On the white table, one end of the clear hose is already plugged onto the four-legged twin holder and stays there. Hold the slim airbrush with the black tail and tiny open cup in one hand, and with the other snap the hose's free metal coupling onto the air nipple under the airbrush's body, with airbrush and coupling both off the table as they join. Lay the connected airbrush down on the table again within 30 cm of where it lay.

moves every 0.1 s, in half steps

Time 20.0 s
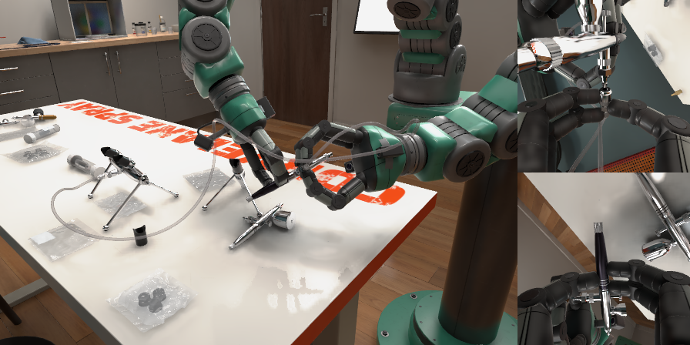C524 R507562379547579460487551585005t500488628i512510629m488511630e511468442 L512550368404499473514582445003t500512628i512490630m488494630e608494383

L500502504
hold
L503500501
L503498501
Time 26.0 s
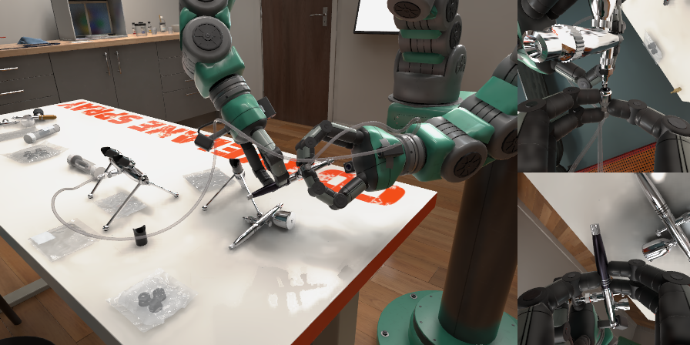C524 R507562379547579460488551585005t500489629i512511631m488513632e511468443 L513550369404497471515582445003t500512628i512490630m488494630e607495384

hold
hold
L502500506488498498500
L504498509479498496500
L501500508484498498500
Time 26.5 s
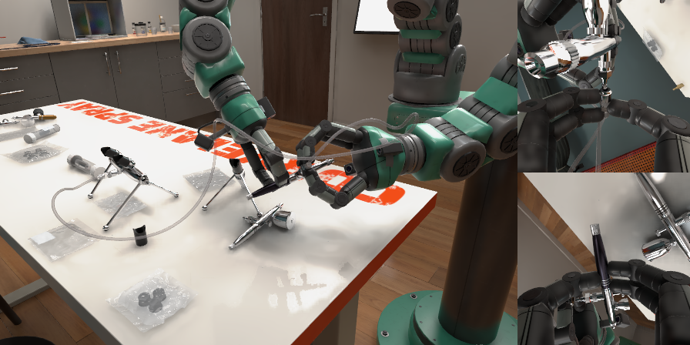C524 R507562379547579460488551585005t500489629i512511631m488513632e511468443 L513550370405497470516577438003t500512628i512490630m488494630e606495385

L499500503
L499500503
L501500502
hold
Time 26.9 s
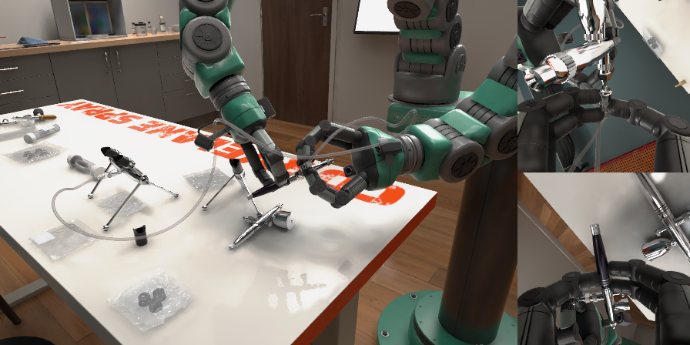C524 R507562379547579460488551585005t500489629i512511631m488513632e511468443 L513550370405495470517575436003t500512628i512490630m488494630e606495386

L501500502
hold
L501502502
L501502502
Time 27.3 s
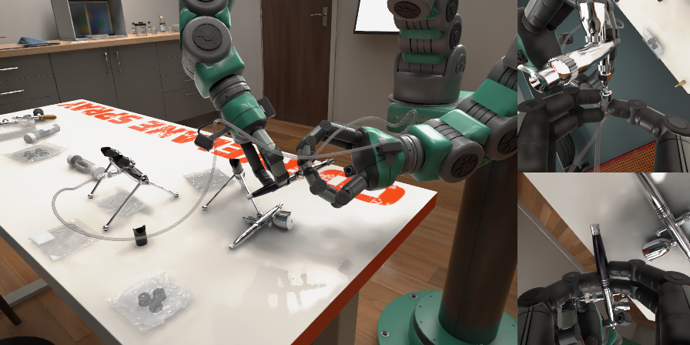C524 R507562379547579460488551585005t500489629i512511631m488513632e511468443 L514550371405495470516575436003t500512628i512490630m488494630e606496386

L499502503
hold
hold
hold
L500502504498500501500
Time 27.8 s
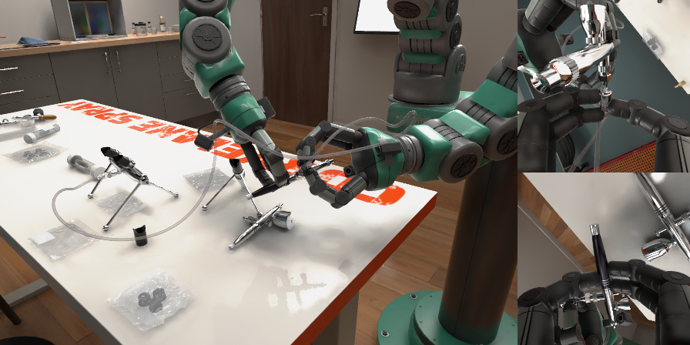C524 R507562379547579460488551585005t500489629i512511631m488513632e511468443 L513550371405495470516575437003t500512628i512490630m488494630e605496387

L501504506498498501500
L501506506499496503500
L500506509499496503500
L500506509499496503500
